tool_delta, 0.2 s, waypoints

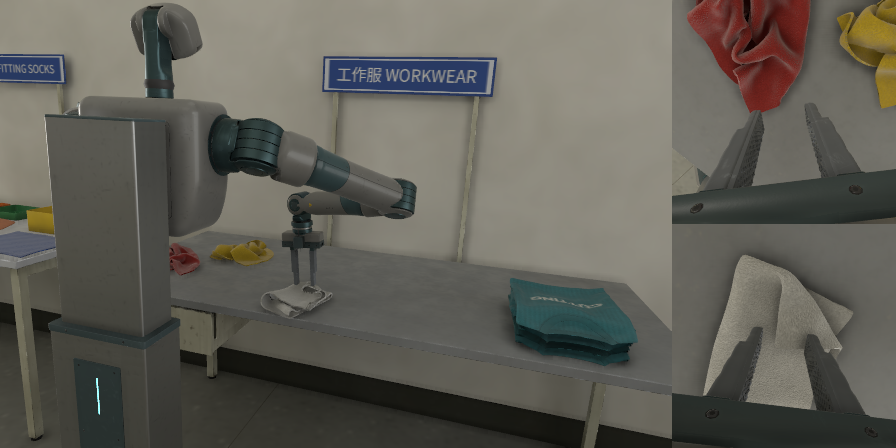R -78 516 1431, 8 100 -3, 95 -9 -29, 47. L -513 403 1673, 0 100 0, 78 0 62, 46. Base. Camera 1375, 1 22 98, 100 -5 0

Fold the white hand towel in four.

R500498521500500499500 L500500500 B500500500
